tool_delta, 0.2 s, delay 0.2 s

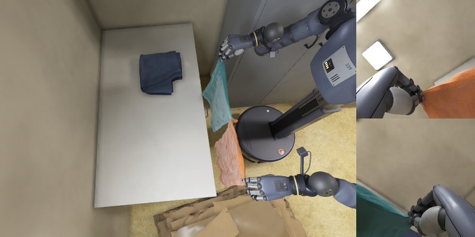R 185 764 555, -53 84 -12, -84 -54 -9, 0, tips 14 38 124, 22 50 126, 3 48 125, -13 47 122, -28 49 109. L 236 762 21, -50 87 1, 86 50 8, 0, tips 23 -44 123, 23 -56 127, 6 -42 121, -12 -47 122, -28 -49 109. Base. Camera 2025, -2 94 33, 100 2 0

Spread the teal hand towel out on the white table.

R498481530500500500501t507542475i496474487m502488493r500501500l500501500 L498518531500500500500t499464477i496532484m499503498r500500500l500499500 B500500500
